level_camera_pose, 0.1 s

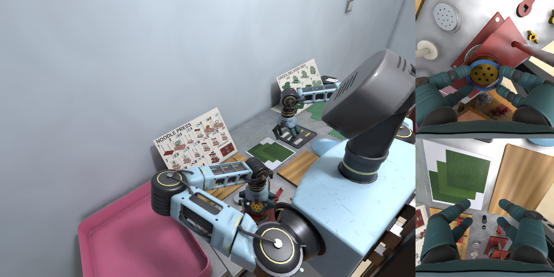R 280 656 775, 0 100 0, 74 0 -68, 46, tips 18 -31 131, 19 31 131, -19 31 131, -19 -31 131. L 74 731 456, 0 100 0, 98 0 -18, 40, tips 19 28 112, 19 -29 113, -19 -28 112, -19 27 112. Base. Camera 832, -11 61 79, 98 17 0
R570664444500600500574500432046t500500500i500500500m500500500r500500500 L519683364500600500598500482040t500500500i500500500m500500500r500500500 B500500500

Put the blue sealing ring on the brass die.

R570664444500600500574500432047t500500499 L519684364500600500598500482025t500496498i500506498m500506498r500495498
